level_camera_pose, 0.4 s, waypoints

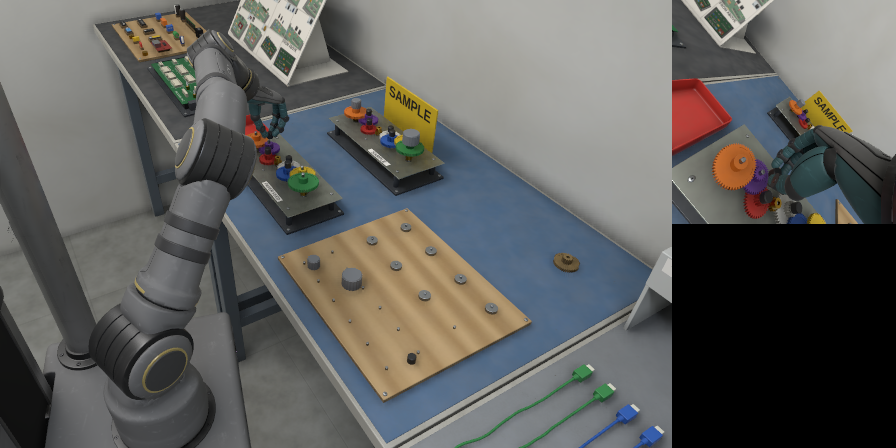R -127 576 985, 0 100 -1, 82 0 57, 6, tips 13 30 104, 20 48 105, 5 48 105. Base. Camera 669, 1 64 77, 100 -1 0
R468644496500600499582500557006t500500500i500500500m500500500 B500500500

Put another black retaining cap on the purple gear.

R467645498500600500581500558000t500505499i500498500m501498500
